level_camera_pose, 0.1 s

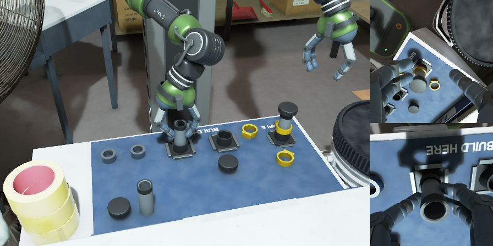R -11 594 706, 7 100 2, 97 -7 24, 21, tips 0 -19 143, 12 18 146, -12 19 146. L 352 464 796, 0 100 -1, 69 0 -72, 52, tips 0 35 146, 12 -34 147, -12 -34 147. Base. Camera 663, 0 63 78, 100 0 0
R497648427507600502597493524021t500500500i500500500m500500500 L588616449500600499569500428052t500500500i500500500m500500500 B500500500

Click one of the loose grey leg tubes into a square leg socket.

R497648427507600502597493524006t500533483i500471487m500471487 L588616448500600500569500428052
